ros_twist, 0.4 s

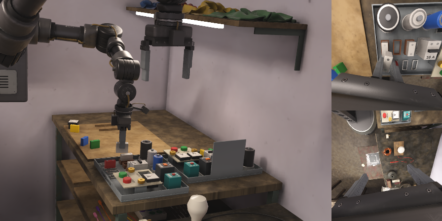R 461 -477 448, 0 0 -100, 97 26 0, 110. L 473 33 88, -1 0 -100, -14 -99 0, 19. Camera 128 -1478 628, 31 92 -25, 95 -30 7

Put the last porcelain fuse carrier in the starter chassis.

right_twist: {linear: {x: 0.000, y: 0.000, z: 0.000}, angular: {x: 0.00, y: 0.00, z: 0.00}}
right_gripper: {position: 0.110}
left_twist: {linear: {x: 0.054, y: -0.065, z: -0.049}, angular: {x: -0.02, y: -0.01, z: 0.49}}
left_gripper: {position: 0.008}
